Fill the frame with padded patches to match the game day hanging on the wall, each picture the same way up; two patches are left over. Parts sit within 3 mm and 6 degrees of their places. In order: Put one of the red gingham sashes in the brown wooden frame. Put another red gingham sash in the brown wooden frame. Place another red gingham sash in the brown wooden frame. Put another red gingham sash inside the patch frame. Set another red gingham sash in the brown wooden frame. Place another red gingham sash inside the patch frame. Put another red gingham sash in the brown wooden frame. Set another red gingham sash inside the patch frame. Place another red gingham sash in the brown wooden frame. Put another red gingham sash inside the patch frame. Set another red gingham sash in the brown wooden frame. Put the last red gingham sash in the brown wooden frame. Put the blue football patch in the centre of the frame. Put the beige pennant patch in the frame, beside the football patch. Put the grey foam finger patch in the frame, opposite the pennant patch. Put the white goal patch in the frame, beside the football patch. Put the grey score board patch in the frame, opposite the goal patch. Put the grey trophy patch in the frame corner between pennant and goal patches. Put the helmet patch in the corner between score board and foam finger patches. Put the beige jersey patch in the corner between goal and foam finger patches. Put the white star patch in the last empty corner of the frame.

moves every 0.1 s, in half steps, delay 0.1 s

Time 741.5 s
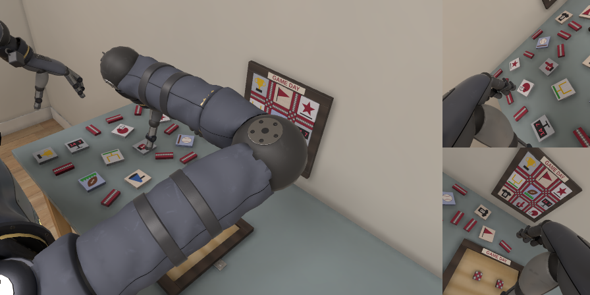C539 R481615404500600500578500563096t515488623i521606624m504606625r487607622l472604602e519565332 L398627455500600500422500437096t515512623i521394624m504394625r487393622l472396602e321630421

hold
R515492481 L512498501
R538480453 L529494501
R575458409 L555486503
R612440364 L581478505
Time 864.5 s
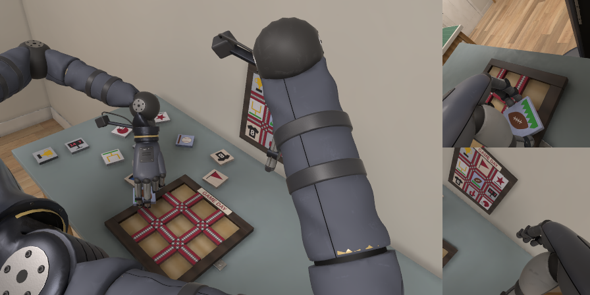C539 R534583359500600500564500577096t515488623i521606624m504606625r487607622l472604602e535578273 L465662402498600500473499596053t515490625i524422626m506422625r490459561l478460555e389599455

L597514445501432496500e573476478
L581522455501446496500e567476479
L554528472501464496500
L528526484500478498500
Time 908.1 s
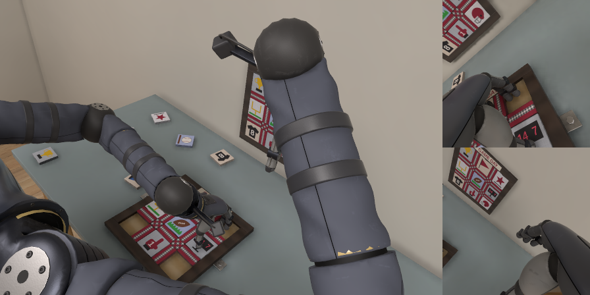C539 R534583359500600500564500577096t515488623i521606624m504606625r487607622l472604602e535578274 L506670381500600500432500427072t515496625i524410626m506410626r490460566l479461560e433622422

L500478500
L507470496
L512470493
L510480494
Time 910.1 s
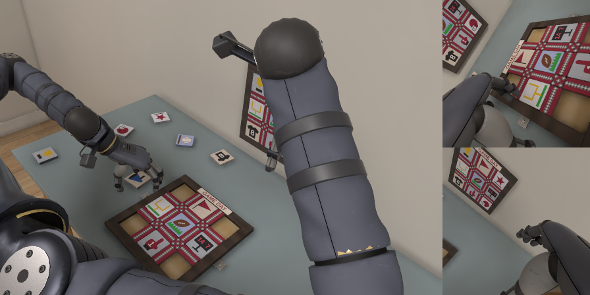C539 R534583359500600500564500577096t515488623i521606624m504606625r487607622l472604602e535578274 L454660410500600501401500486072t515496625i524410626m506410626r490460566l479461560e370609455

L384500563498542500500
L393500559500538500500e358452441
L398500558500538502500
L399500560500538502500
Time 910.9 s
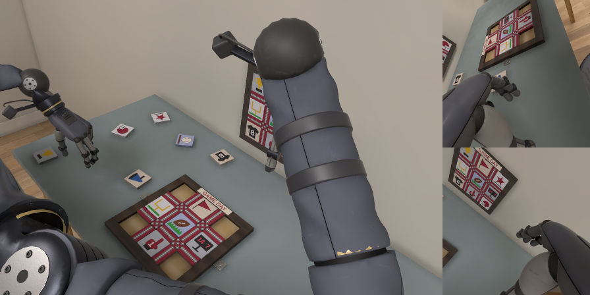C539 R534583359500600500564500577096t515488623i521606624m504606625r487607622l472604602e535578274 L407660436501600500410501543072t515496625i524410626m506410626r490460566l479461560e313596432

L380508564500546502500
L393514559500540502500
L413520547499532504500
L441524531499524504500
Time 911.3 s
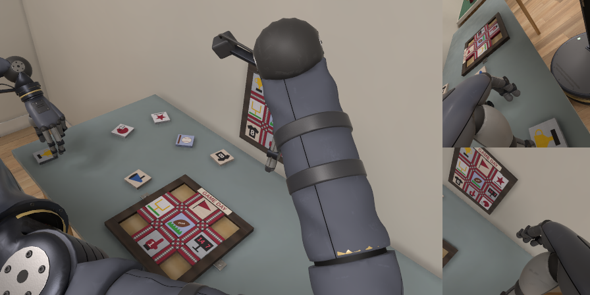C539 R534583359500600500564500577096t515488623i521606624m504606625r487607622l472604602e535578274 L386662447502600500424501565072t515496625i524410626m506410626r490460566l479461560e306594424

L465524518499514504500
L486516509501506502500
hold
hold
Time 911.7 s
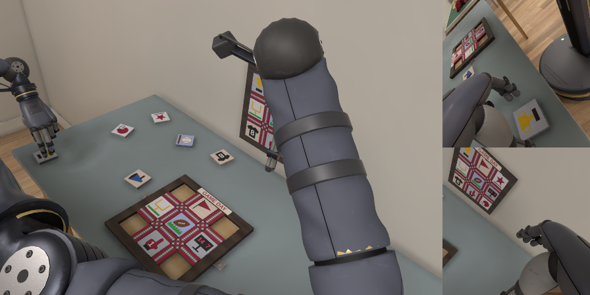C539 R534583359500600500564500577096t515488623i521606624m504606625r487607622l472604602e535578274 L377666452501600500432500574072t515496625i524410626m506410626r490460566l479461560e307594424

L500502500i500499500m500501500
L500518498500500502500t500496500i500503500m500505500
L502532499
L502534499t500496500m500505500
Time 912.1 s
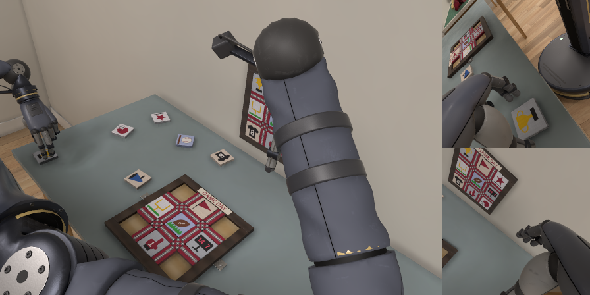C539 R534583359500600500564500577096t515488623i521606624m504606625r487607622l472604602e535578274 L377669452500600500432500574068t515495625i524411626m506412626r490460566l479461560e307594425

L500526498t500496500i500503500m500505500
L500516500500502500500t500496500i500503500m500505500
Lt500496500m500505500
Lt500496500i500503500m500505500
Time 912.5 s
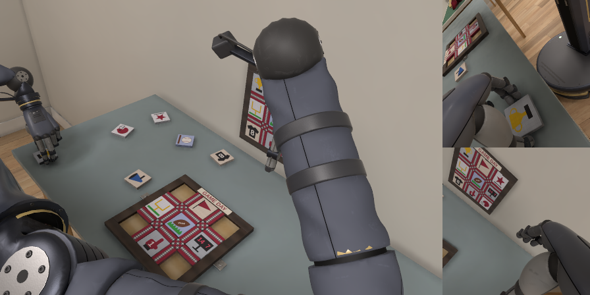C539 R534583359500600500564500577096t515488623i521606624m504606625r487607622l472604602e535578274 L378674452500600500433500574059t515490625i524415626m506418626r490460566l479461560e309595427

Lt500496500i500504500m500505500
Lt500501500m500501500
Li500504500
Li500505500
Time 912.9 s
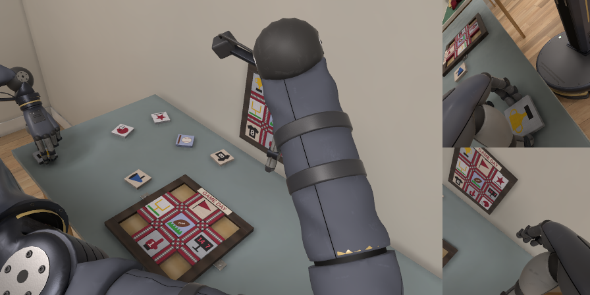C539 R534583359500600500564500577096t515488623i521606624m504606625r487607622l472604602e535578274 L378674452500600500433500574055t515489625i524418626m506421626r490460566l479461560e309595427

Li500505500
L500498498i500502500
L500482498t500494499i499501499m500503499r500500499l500500499
L507462497r500499498l500500498
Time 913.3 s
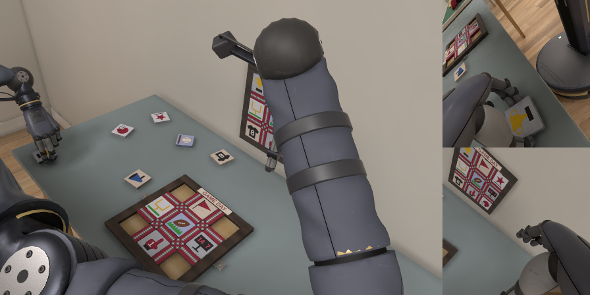C539 R534583359500600500564500577096t515488623i521606624m504606625r487607622l472604602e535578274 L378673451499600500433500574055t515491625i524422626m506421626r490460566l479461560e309595427

L529446492i499502500r500500497l500500497
L555442484t500495500i500503500m500503500r500500497
L588458476500498500500r500500497l500499498
L610480469
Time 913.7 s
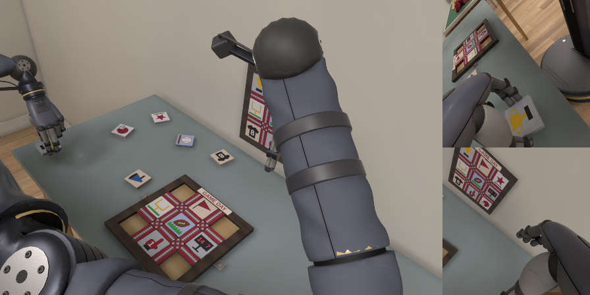C539 R534583359500600500564500577096t515488623i521606624m504606625r487607622l472604602e535578274 L386662449499600500433500574053t515489624i524421626m506422625r490460562l479461557e309594427

L622492463r500499499l500499499e561508564
L622496463e575504567
L622498463e583500565
L619500465e591508559
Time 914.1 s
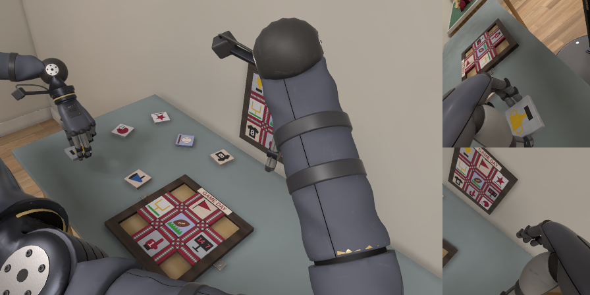C539 R534584359500600500564500577096t515488623i521606624m504606625r487607622l472604602e535578274 L411661441499600500432499574053t515490624i524422626m506422626r490459561l478460556e322596439

L620498463500498498500e598506554
L622500463e608506548
L621500465500498498500e614504541
L622500463e613502533
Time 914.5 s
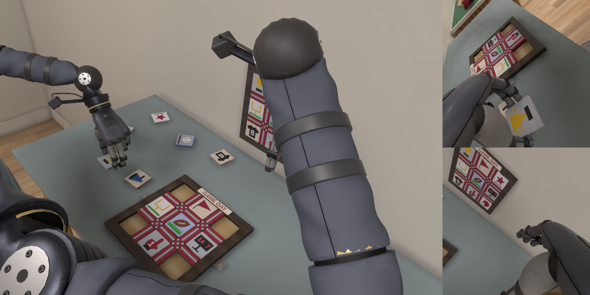C539 R534583359500600500564500577096t515488623i521606624m504606625r487607622l472604602e535578274 L434660434499600500432499573053t515490624i524422626m506422626r490459561l478460556e343597451

L621502465e618500524
L619502465500498498500
L619504465
L617510464
